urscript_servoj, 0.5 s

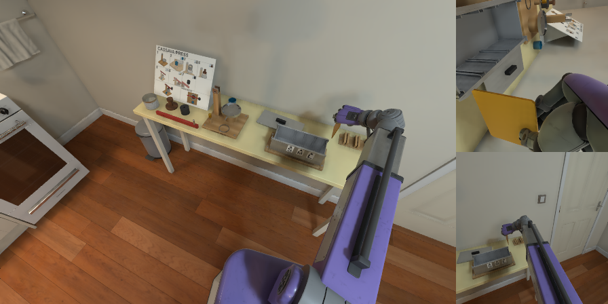R joints 20 92 142 49 -64 -127, 782 -127 206, 69 -13 -71, 17 99 -2, 0, tips 15 40 121, 24 54 121, 7 54 123, -8 29 64, -17 31 56. Torso joints 646. Base. Head 16 53. Camera 28 191 818, 58 17 -80, 27 -96 0
servoj([0.3468, 1.5971, 0.142, 0.8536, -1.1240, -2.2223])
rq_move(255)
set_thumb([0.015, 0.040, 0.121])
set_index([0.024, 0.054, 0.121])
set_middle([0.007, 0.054, 0.123])
set_ring([-0.008, 0.029, 0.064])
set_little([-0.017, 0.031, 0.056])
set_torso([0.646])
set_base([0.000, 0.000, 0.0000])
set_head([0.2782, 0.9252])

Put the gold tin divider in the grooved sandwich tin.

servoj([0.1947, 1.6002, 0.073, 0.7876, -1.0631, -2.1073])
set_thumb([0.016, 0.054, 0.116])
set_index([0.022, 0.047, 0.118])
set_middle([0.006, 0.046, 0.119])
set_ring([-0.008, 0.029, 0.063])
set_little([-0.016, 0.031, 0.057])
set_base([0.000, 0.000, -0.0006])
